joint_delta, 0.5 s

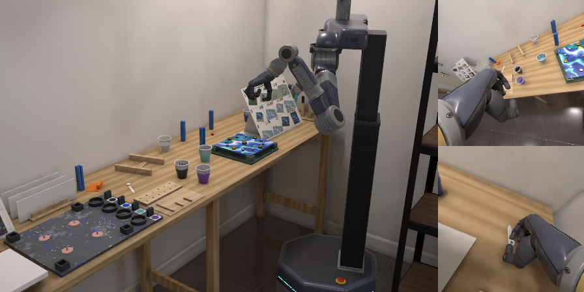R joints 74 49 -25 17 68 -56 -61, 389 -637 -3, 14 32 -94, 92 -40 0, 6, tips 18 28 106, 19 55 107, 6 43 69, -9 40 61, -21 39 55. L joints 98 56 -47 127 74 -105 7, 322 379 365, 0 0 -100, -100 0 0, 15, tips 17 -26 107, 17 -68 108, 6 -44 74, -10 -40 66, -21 -39 60. Torso joints 710. Base. Camera -37 2302 934, 25 -90 -36, -96 -26 0

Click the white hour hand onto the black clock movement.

R520481487569476477548497t499502499i500497499m500500498r499501499l500501499 L500500500500500500500501t500500500m500500499r500500500l500500500 B500500500
